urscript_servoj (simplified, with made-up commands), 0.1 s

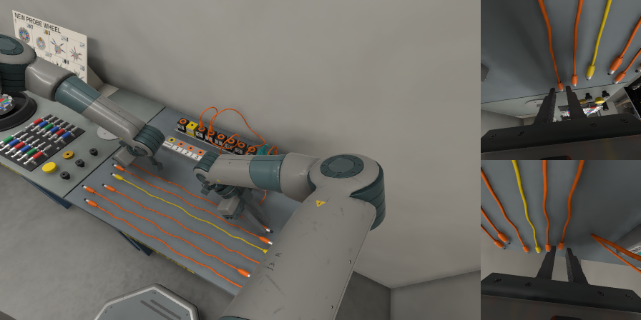R joints 91 18 -124 102 -101 102 -3, 543 -255 30, 0 -71 -70, 100 0 0, 25. L joints 89 27 -122 105 -107 104 -8, 545 311 29, 1 71 -71, -100 1 0, 26. Torso joints 720. Base. Camera 263 -250 682, 58 20 -79, 42 -90 8
right: servoj([1.5815, 0.3201, -2.1655, 1.7828, -1.7558, 1.7805, -0.0603])
right: rq_move(205)
left: servoj([1.5549, 0.4656, -2.1279, 1.8382, -1.8696, 1.8098, -0.1385])
left: rq_move(203)
set_torso([0.720])
set_base([0.000, 0.000, 0.0000])

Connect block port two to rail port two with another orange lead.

right: servoj([1.5603, 0.3149, -2.1715, 1.7630, -1.7668, 1.7704, -0.0562])
left: servoj([1.5347, 0.4606, -2.1347, 1.8233, -1.8873, 1.7964, -0.1353])
set_base([0.000, 0.000, -0.0002])
